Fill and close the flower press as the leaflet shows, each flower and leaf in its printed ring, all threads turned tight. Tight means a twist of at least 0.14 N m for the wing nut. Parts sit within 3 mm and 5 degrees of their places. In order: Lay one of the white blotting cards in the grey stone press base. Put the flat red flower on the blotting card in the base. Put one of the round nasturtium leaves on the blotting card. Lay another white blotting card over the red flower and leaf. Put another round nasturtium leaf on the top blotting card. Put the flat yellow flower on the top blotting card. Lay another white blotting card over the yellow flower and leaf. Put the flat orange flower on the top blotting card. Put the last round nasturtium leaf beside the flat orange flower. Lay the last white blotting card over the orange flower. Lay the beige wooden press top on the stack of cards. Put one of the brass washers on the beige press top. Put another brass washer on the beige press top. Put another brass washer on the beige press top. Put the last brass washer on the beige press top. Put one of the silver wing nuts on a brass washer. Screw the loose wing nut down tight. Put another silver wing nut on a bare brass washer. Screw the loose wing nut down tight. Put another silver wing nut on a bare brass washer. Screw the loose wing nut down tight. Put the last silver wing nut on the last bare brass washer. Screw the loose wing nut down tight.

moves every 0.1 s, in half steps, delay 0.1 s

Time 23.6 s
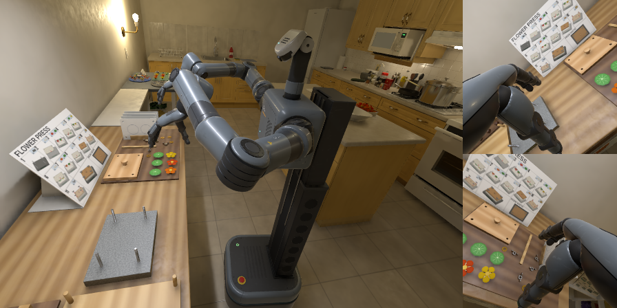C532 R430594517500600500400500492096t517487622i529606624m506607625r482607621e526561574 L451596422499600500600501508096t517513622i529394623m506393625r482393621e510563341

hold
B500500503
B500500510
B500500522
L501500497 B500500534
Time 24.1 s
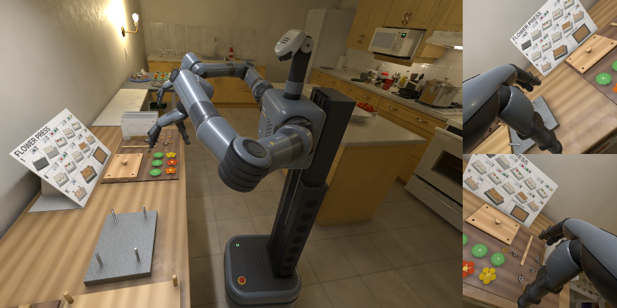C532 R429594515500600500400500491096t517487622i529606624m506607625r482607621e525561574 L452596420499600500600501509096t517513622i529394623m506393625r482393621e511563341

R500500494 B500500544
B500500552
L501500497 B500500560
B500500567
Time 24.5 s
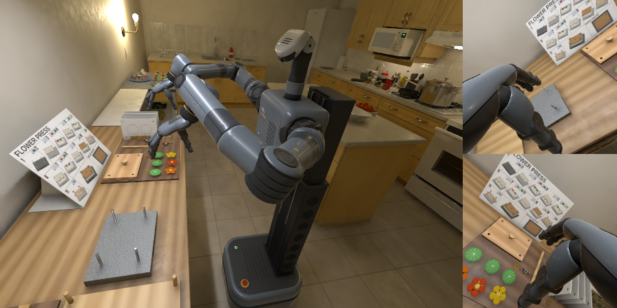C532 R422595494500600500403500477096t517487622i529606624m506607625r482607621e511561567 L458596404499600500597501523096t517513622i529394623m506393625r482393621e525563334

B500500572
R501498497 L501500497 B500500577
B500500580
B500500582
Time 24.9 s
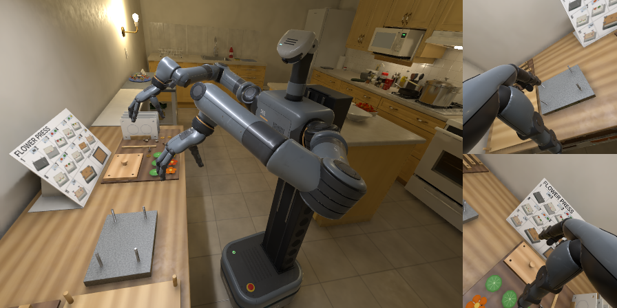C532 R417594460500600500410500457096t517487622i529606624m506607625r482607621e488561551 L471596380499600500590501543096t517513622i529394623m506393625r482393621e551563326

L502498499 B500500582
B500500580
B500500577
B500500572
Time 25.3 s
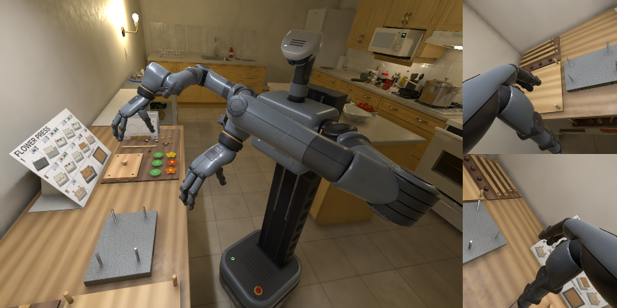C532 R419594423500600500423500437096t517487622i529606623m506607625r482607621e467561528 L492596357499600500577501563096t517513622i529394623m506393625r482393621e582563325

B500500566
B500500559
L499500503 B500500550
R499500503 B500500541
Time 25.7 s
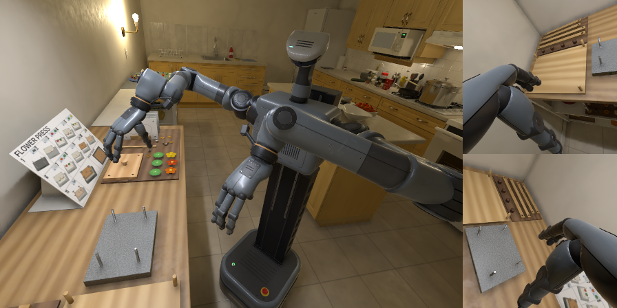C532 R428594394500600500436500423096t517487622i529606623m506607625r482607621e454561505 L511596343499600500564501577096t517513622i529394623m506393625r482393621e608563329

B500500531
R497500503 B500500521
L496500502 B500500510
R497500503
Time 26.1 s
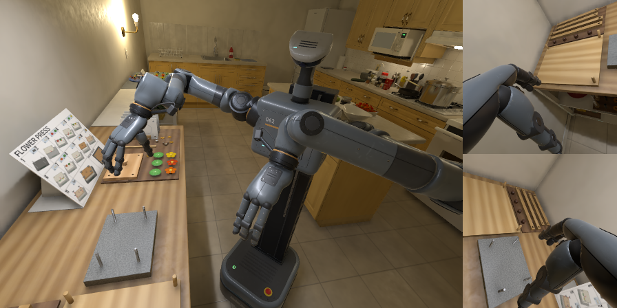C532 R434594382500600500443500418096t517487622i529606623m506607625r482607621e450561493 L521596339499600500557501582096t517513622i529394623m506393625r482393621e620563333

hold
L499498503
hold
hold
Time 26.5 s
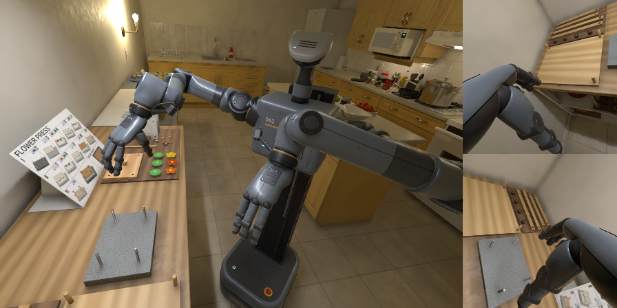C532 R433594382500600500443500418096t517487622i529606623m506607625r482607621e450561493 L520596339499600500557501582096t517513622i529394623m506393625r482393621e620563333

hold
hold
Rr501487501
Rr503461495
Rr505440469
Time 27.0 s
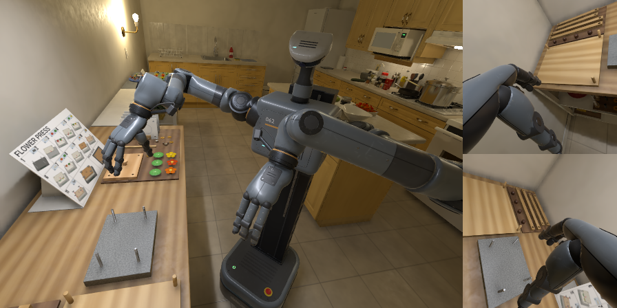C532 R433594383500600500443500418096t517487622i529606623m506607625r483597622e450561493 L520596339499600500557501582096t517513622i529394623m506393625r482393621e620563333

Rr503451452
Rr501478455
Rr500496476
hold
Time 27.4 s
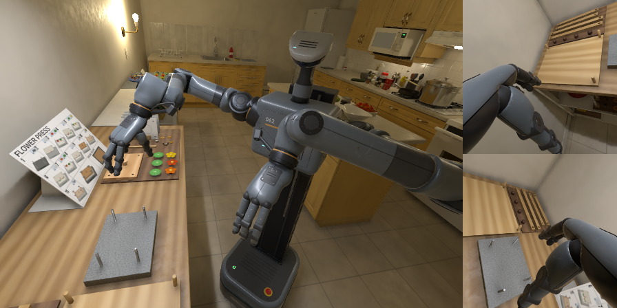C532 R433594382500600500443500418096t517487622i529606623m506607625r487540571e450561493 L520596339499600500557501582096t517513622i529394623m506393625r482393621e620563333

Rt500501500i500499500m500499500
R497484508500504500500t500506502i499494501m500493500r500500499 L519502494500494500500
R491464521498508501500t500512502i499489501m500488500 L548506486500484500500
R481472553497520503500t500514501i499486501m500488500 L576508479500474500500
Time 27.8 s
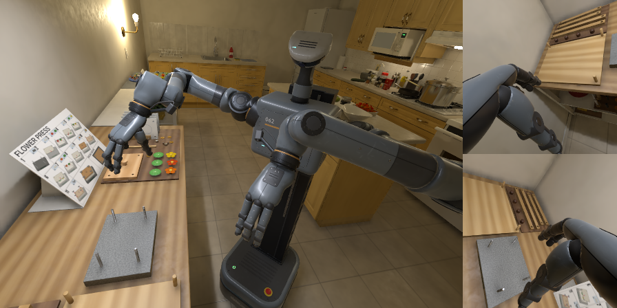C532 R432592384500600500441500419094t517491623i529601624m506602625r487540567e450560493 L523596338499600500555501584096t517513622i529394623m506393625r482393621e621563334

R473498590496536506500t500511500i499488500m500488500 L596510475500470500500
R464518611497544508500t500509499i500496500m500495500 L604510474500466500500
R459524615497546508500t500504500i500496500m500495500e606406562 L606510473500466500500
R457524614497546508500t500505500e599428545 L602512470502466499500
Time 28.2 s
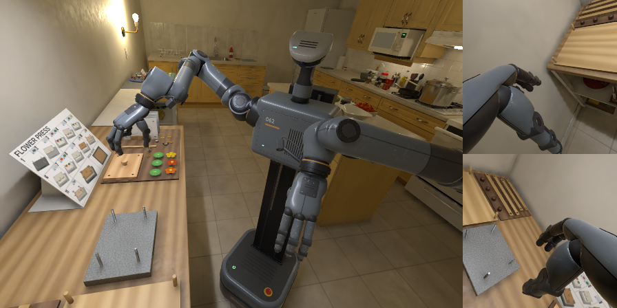C532 R426593402495600498422494437067t517506624i527589625m506590625r487540567e464544507 L543599332499600499534501594096t517513622i529394623m506393625r482393621e638560340

R456526612496546506500t500501500i500501500m500499500 L600512469501466497500
R456526612497548508500t500503500i500499500m500498500e571472529 L600512469501466497500
R457526614499548507500t500511500i500494500m500494500r500500498e548500532 L601512471501466497500
R459524613499546507500t500499500i500498500m500498500r500499500e535514533 L601512473499464498500
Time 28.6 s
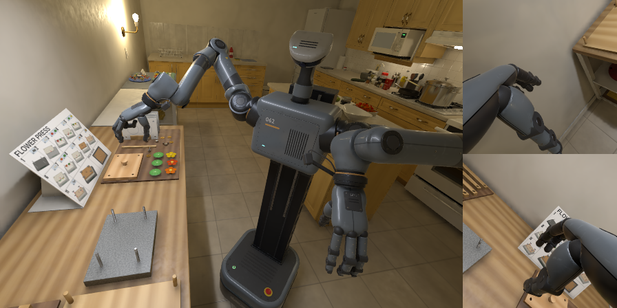C532 R416598426489599497406488468061t517509624i527587625m506587625r487540567e484532515 L565602326499600500509500600096t517513622i529394623m506393625r482393621e655553355

R458526611501546508500r500500501e530508524 L601512473500466500500
R456528612501546508500m500502500r500500501e524510520 L602512470500466500500
R456526612501546508500e517508515 L603512467499466498500
R457524609502546510500e511500506 L602512470499466498500
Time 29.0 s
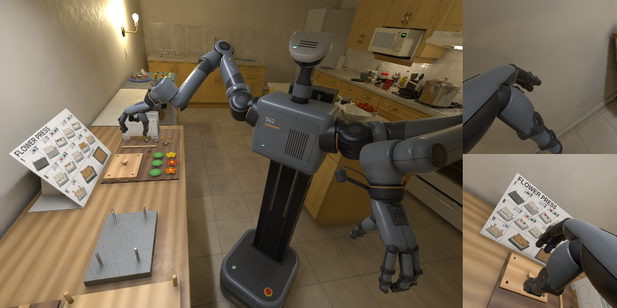C532 R407604451483599501401483501061t517508624i527585625m506586625r487540567e491534521 L587604319499600500484500599096t517513622i529394623m506393625r482393621e665544375

R457526609504546509500e504496498 L601512471502466499500
R458526611504548509500 L587510474502470499500
R457526609503548507500 L568508480499476498500
R455526610505546507500 L540504487499486498500
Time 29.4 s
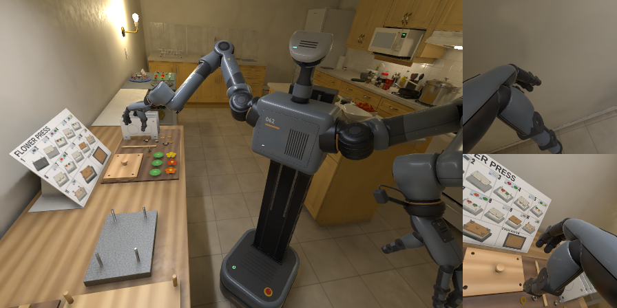C532 R398609475478597509409477535062t517507624i527585625m506586625r487540567e492534521 L606607313499600500461499592096t517513622i529394623m506393625r482393621e667539388

R455528610507546506500
R455526610508546508500 L500500500
R454526608506546508500
R457526609507546506500
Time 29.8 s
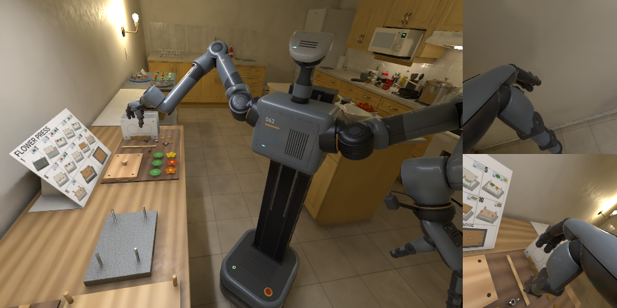C532 R388614499479596520427471562062t517507624i527585625m506586625r487540567e487535519 L610607312500600500458500591096t517513622i529394623m506393625r482393621e667538390

R457526609507546506500
R454526608509546505500
R454526608509546505500
R454526606509546505500
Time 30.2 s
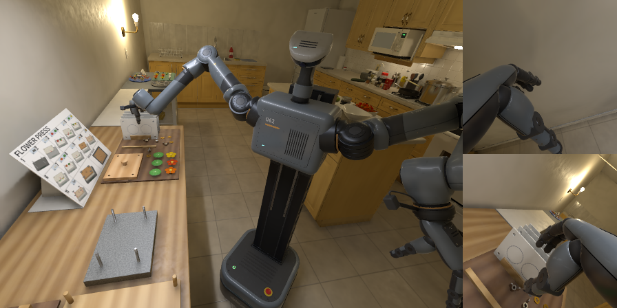C532 R379620523484594531454465581062t517507624i527585625m506586625r487540567e476540516 L610607312500600500458500591096t517513622i529394623m506393625r482393621e667538390

R455526604507544506500
R465526582506536504500
R477528553505524502500
R489522526503512501500 L502500499
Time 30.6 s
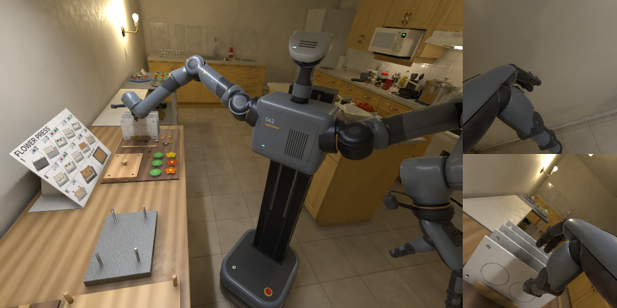C532 R371625544492592539480460590062t517507624i527585625m506586625r487540567e464550511 L609607312500600500458500591096t517513622i529394623m506393625r482393621e667538390

R497510508
hold
hold
hold
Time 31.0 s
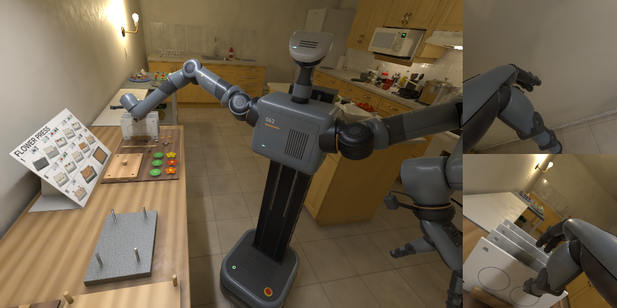C532 R370627546493591540483459590062t517507624i527585625m506586625r487540567e460554509 L610607312500600500458500591096t517513622i529394623m506393625r482393621e667538390

hold
hold
R499500498
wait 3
Rt500510500i500499500m500499500
Rt499522500
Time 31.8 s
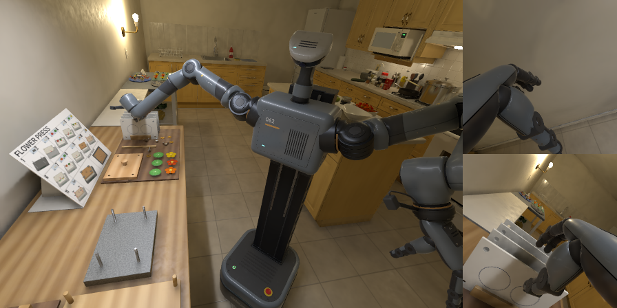C532 R370627546493591540483459590062t517507624i527585625m506586625r487540567e460554509 L610607312500600500458500591096t517513622i529394623m506393625r482393621e667538390

R500500500t499526498
Rt502527496
Rt504525494
Rt504522493
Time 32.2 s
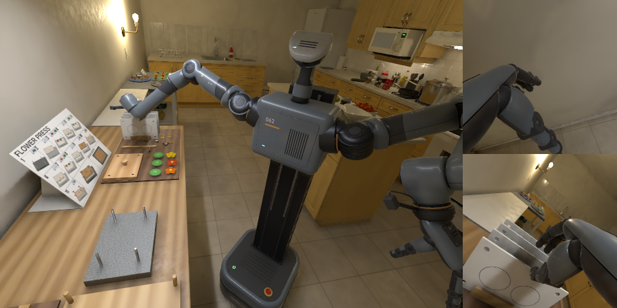C532 R370628546493591540483460590034t517534622i527585625m506585625r487540567e460554508 L610607312500600500458500591096t517513622i529394623m506393625r482393621e667538390

hold
hold
hold
hold
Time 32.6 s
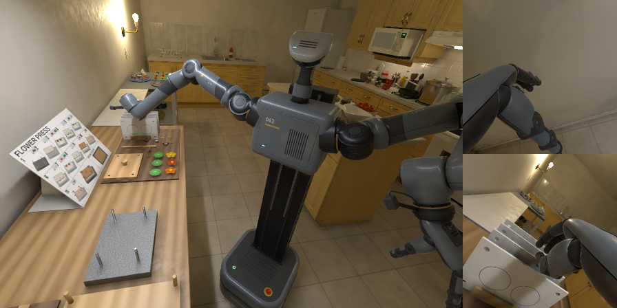C532 R370628546493591540483460590012t521556615i527585625m506585625r487540567e460554509 L610607312500600500458500591096t517513622i529394623m506393625r482393621e667538390

Rt500501500
hold
R501498502
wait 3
R502518490
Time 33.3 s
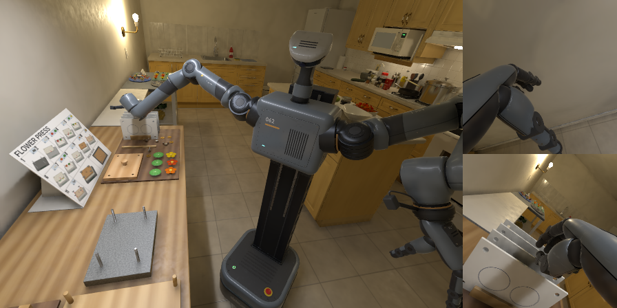C532 R370627546493591540483460590011t521557615i527585625m506585625r487540567e460554509 L610607312500600500458500591096t517513622i529394623m506393625r482393621e667538390

R506536482501500502500
R505542485
R501538493
R500534500
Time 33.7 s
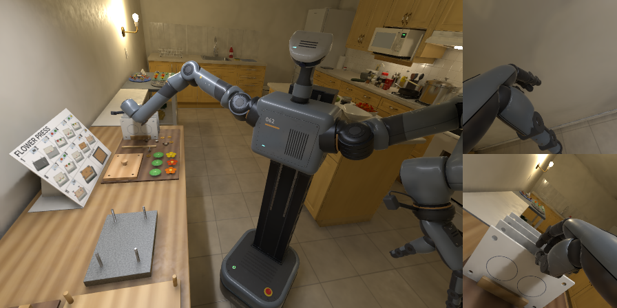C532 R371634543492591540483459590011t521557615i527585625m506585625r487540567e459556508 L610607312500600500458500591096t517513622i529394623m506393625r482393621e667538390

R500528506
R500516504
R499504503
hold
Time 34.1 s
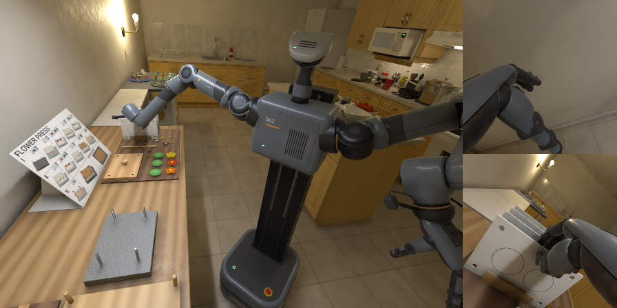C532 R371639544492591540483459590011t521557615i527585625m506585625r487540567e457559506 L610607312500600500458500591096t517513622i529394623m506393625r482393621e667538390

hold
Ri499494500m500493500
Ri499491501m500492501
Ri499494501m500492501
Ri499493501m500491500
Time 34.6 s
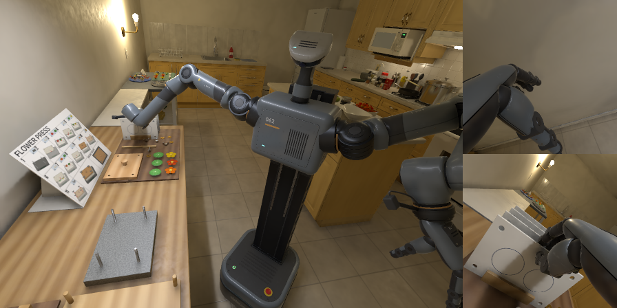C532 R371639544492591540483459590005t521557615i526578626m506578625r487540567e457559506 L610607312500600500458500591096t517513622i529394623m506393625r482393621e667538390

Ri499492500m500490499
Ri499491500m500490499
Ri499491499m500491499
Rt501502499i499491499m500491499
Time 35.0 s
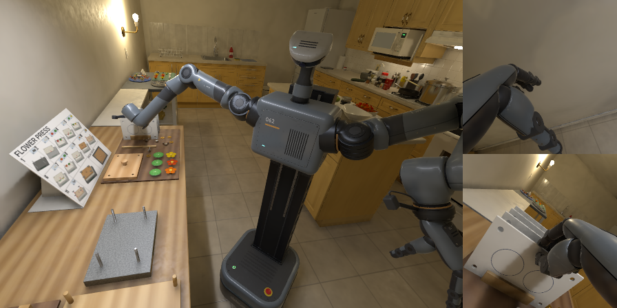C532 R371639544492591540483459590000t520555616i526570626m506570626r487540567e457559506 L610607312500600500458500591096t517513622i529394623m506393625r482393621e667538390

Rt502504498i499491499m500490498
Rt502507497i499491499
Rt502510495i499490498
Rt502512493
R500500500
R500482500
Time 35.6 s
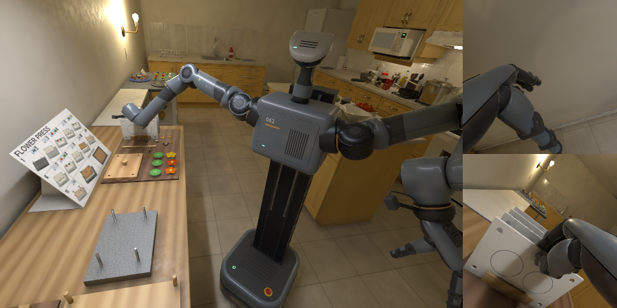C532 R371638544492591540483459590000t521554617i525567626m506567626r487540567e457559507 L610607312500600500458500591096t517513622i529394623m506393625r482393621e667538390

R500460500
R501440502
R503434497499498498500
R506436484495488498500
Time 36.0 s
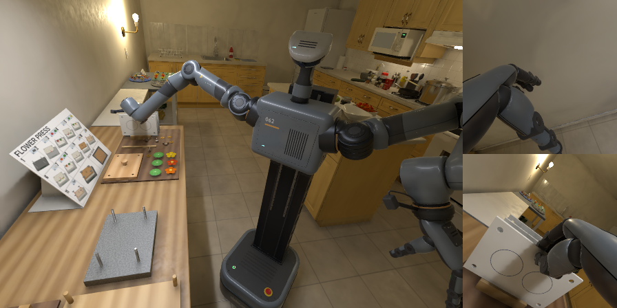C532 R370630544492591540483459590000t521554617i525567627m506567626r487540567e460555508 L609607312500600500458500591096t517513622i529394623m506393625r482393621e667538390

R513448469491474495500
R519470453489460494500
R524490442484452492500
R527502435483446490500e559460527
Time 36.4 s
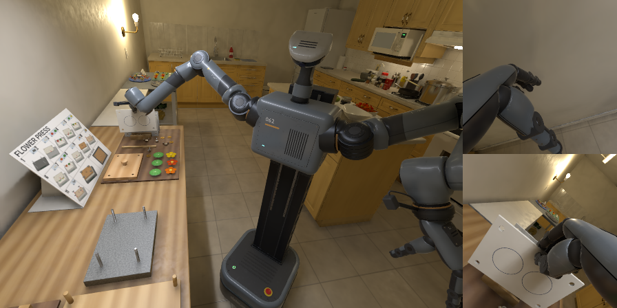C532 R373621536487594532462466586000t521554617i525568627m506566626r487540567e469545513 L610607312500600500458500591096t517513622i529394623m506393625r482393621e667538390

R526504433483444490500
R525506431482444488500
R525506431483444485500
R523506432485444485500
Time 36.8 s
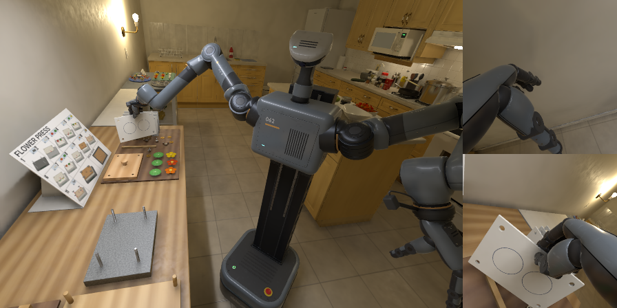C532 R379622521486598514428480566000t521554617i525568627m506566626r487540567e481537517 L610607312500600500458500591096t517513622i529394623m506393625r482393621e667538390

R523506432485442485500
R523506432487442484500
R523504430490444482500
R520506429491444480500
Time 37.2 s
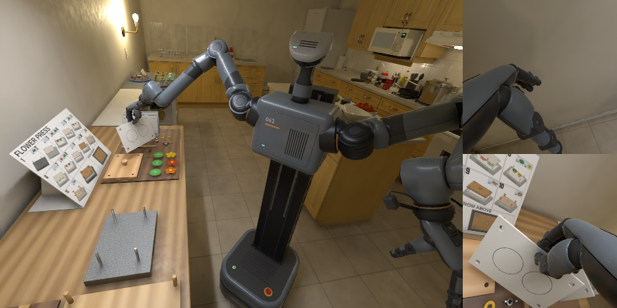C532 R384623505494600501405494531000t521554617i525568627m506566626r487540567e487534519 L610607312500600500458500591096t517513622i529394623m506393625r482393621e667538390

R520506429493444479500e496504500
R522506428496444480500e490518508
R522504428500444480500e484528513
R522506428502442480500
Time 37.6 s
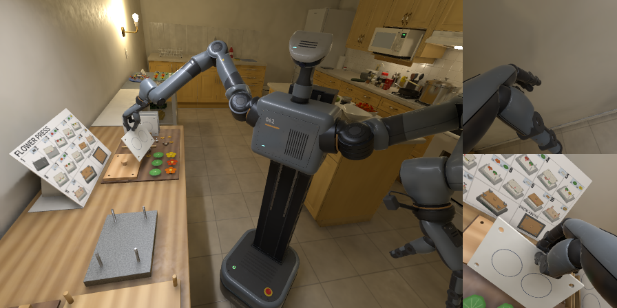C532 R389624490509600498401509491000t521555617i525568627m506566626r487540567e487534519 L610607312500600500458500591096t517513622i529394623m506393625r482393621e667538390

R523506425502442480500
R522506423505444481500
R523506425507444482500
R525506425509444481500
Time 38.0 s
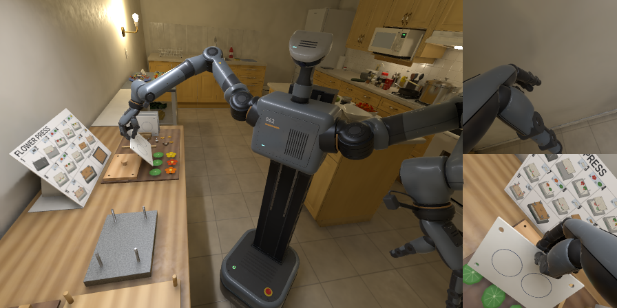C532 R394625474522597508416524452000t521555617i525568627m506566626r487540567e480541520 L610607312500600500458500591096t517513622i529394623m506393625r482393621e667538390

R525506425512444482500
R525506425513444484500
R524506423513444486500
R524506423515444489500
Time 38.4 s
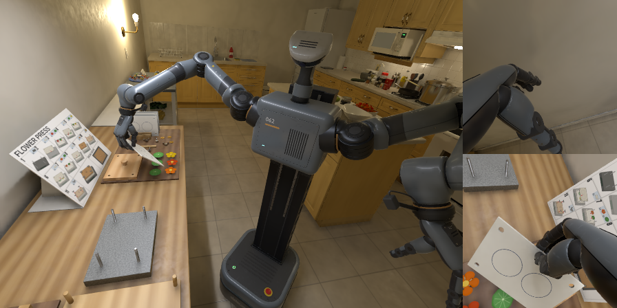C532 R400626459527592527446538425000t521555617i525568627m506566626r487540567e470546515 L610607312500600500458500591096t517513622i529394623m506393625r482393621e667538390

R527506424518444490500
R529506425518444490500
R529506425518444492500
R528508423519444494500
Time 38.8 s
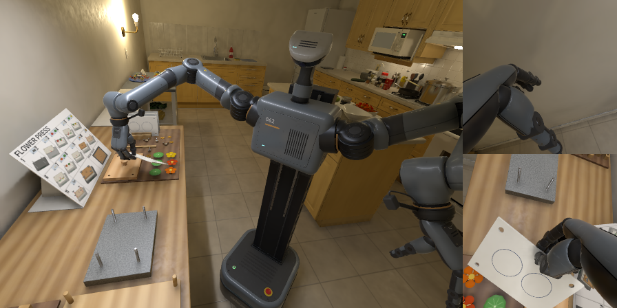C532 R405628443517586548484551416000t521555617i525568627m506566626r487540567e459552505 L610607312500600500458500591096t517513622i529394623m506393625r482393621e667538390

R531508424520444496500
R531506424520444500500
R532506426519444503500
R532506426519444503500
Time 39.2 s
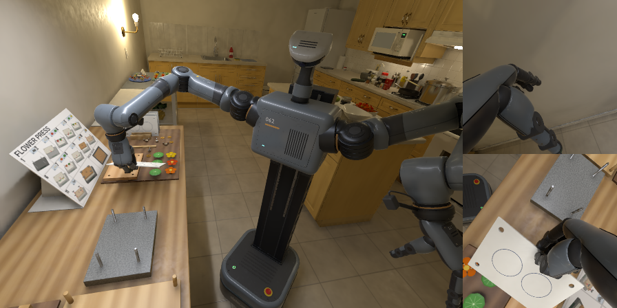C532 R411629427495577563519563425000t521555617i525568627m506566626r487540567e450559492 L610607312500600500458500591096t517513622i529394623m506393625r482393621e667538390

R533508428519444505500e479520429
R533508430518444507500e483516429
R533506430517444510500e488514429
R533508430515444511500e492516434
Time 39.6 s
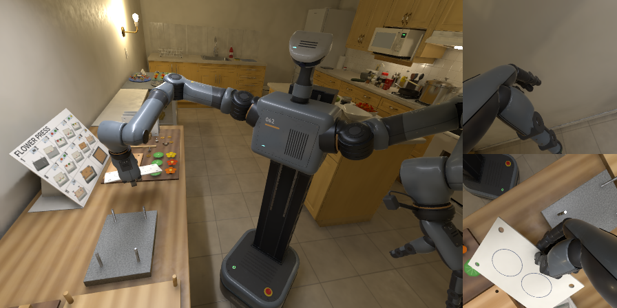C532 R416630412464567565543574448000t521555617i525568627m506566626r487540567e445564477 L610607312500600500458500591096t517513622i529394623m506393625r482393621e667538390

R532508432514444513500
R532508432513444514500
R533508434513444516500
R531508435511444517500
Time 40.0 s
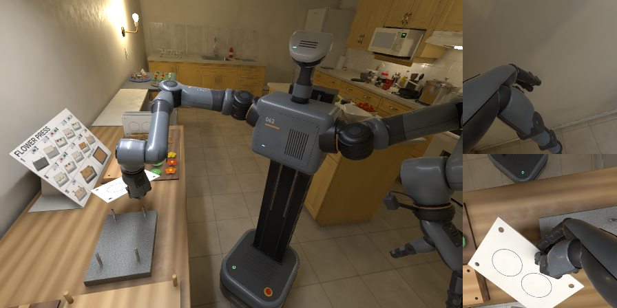C532 R422631396434556550551582476000t521555617i525568627m506566626r487540567e443567463 L610607312500600500458500591096t517513622i529394623m506393625r482393621e667538390

R531508435508444518500
R529508436506444519500
R528508438506444519500
R526508439505444517500
